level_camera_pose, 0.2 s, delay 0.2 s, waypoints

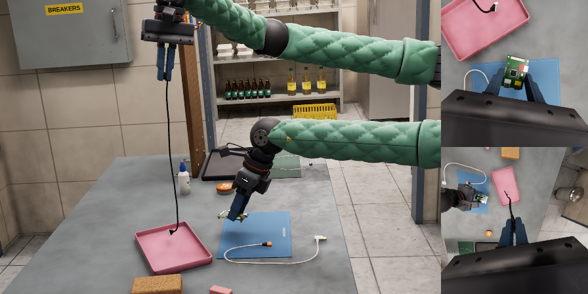R -146 214 1223, -19 98 -10, -93 -21 -29, 7. L -8 559 1213, -43 90 4, 36 13 92, 44. Camera 618, -3 31 95, 100 8 0
R464553556481598490407479471007 L498640553457590504536513592044

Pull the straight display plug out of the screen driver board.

R463554556482598490407480471000 L496646551463593507528504596030
